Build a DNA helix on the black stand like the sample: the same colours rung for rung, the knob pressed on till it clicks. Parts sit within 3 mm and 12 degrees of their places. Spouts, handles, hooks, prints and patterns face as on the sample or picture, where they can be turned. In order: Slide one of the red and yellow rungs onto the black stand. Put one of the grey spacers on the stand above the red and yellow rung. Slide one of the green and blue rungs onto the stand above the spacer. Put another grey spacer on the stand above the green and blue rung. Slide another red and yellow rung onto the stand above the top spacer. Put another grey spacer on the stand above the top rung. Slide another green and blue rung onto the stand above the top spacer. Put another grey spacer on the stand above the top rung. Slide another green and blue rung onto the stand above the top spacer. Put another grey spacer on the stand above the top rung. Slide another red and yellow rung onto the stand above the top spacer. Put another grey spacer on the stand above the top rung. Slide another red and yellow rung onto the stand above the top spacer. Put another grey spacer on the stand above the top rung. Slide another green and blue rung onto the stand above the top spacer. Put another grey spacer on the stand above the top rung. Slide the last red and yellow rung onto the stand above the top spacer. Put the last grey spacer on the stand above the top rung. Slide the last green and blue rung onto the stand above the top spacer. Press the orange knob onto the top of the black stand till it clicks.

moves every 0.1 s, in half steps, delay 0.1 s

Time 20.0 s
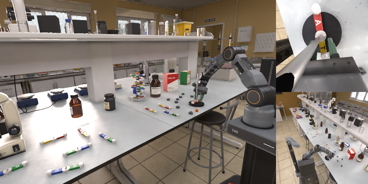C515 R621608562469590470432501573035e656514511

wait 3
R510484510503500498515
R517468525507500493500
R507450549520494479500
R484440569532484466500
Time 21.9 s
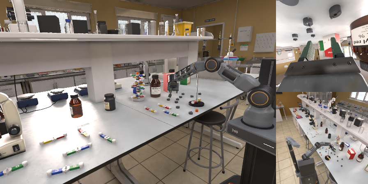C515 R575597596520565573404499527050e621531506

R468530510522480497500
R485530503512488499500
R496518501
hold
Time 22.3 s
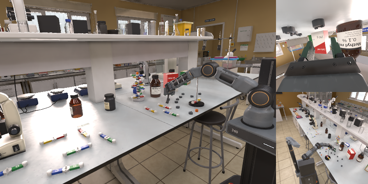C515 R566603599510549586401499512050e617538507

hold
hold
R500516500
R498530501
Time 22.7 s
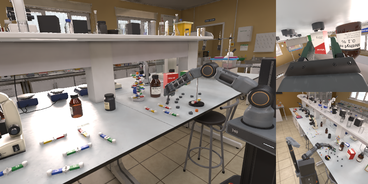C515 R566604599509549587401499512050e617538507

R499534503
R498528501
R500522500
R500516500500500500460
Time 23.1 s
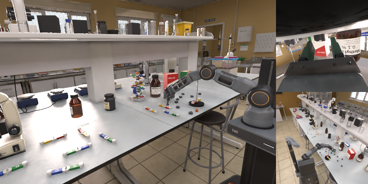C515 R566610599509549587401499512050e616542508

R502510499500500500460
R500502500500500500460
hold
hold
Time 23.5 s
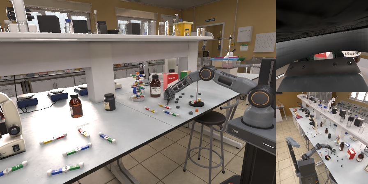C515 R566612599509549587401499512045e615544508

R502500499500500500460
hold
R500500500
R500496500
R502478499
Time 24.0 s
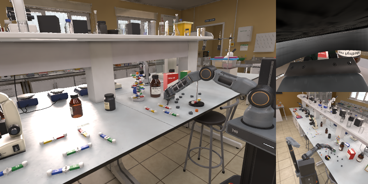C515 R566612599509549587401499512029e615544508

R505456497502504499500
R522430483503514498500
R541410467504524499500
R561402454503528501500
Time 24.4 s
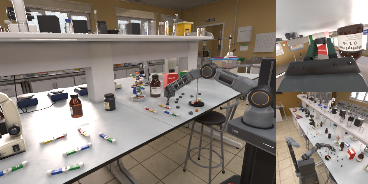C515 R568604598513548587401499516029e617538506

R571406447502530499500
R574410445496532501500
R576410441492534503500
R576412441487534506500
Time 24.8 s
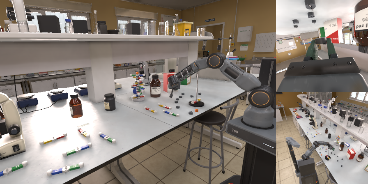C515 R582583587531548582407499536029e624521498

R574412442485534506500
R575412444489530505500
R577410445494528502500
R578410447501524497500
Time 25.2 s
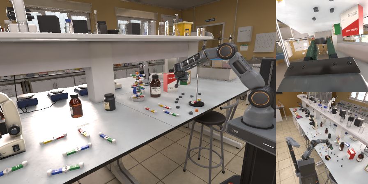C515 R598565575546556569417499556029e635507489

R576412448505522494500
R574424452509520492500
R564444459509516492500
R539482476505510494500
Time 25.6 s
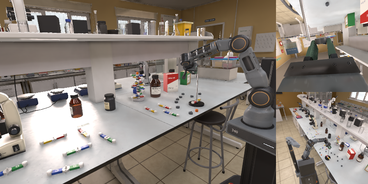C515 R614547564558552563427499568029e647499479

R517512489502506496500
R503518498
R500508500500502500500
hold
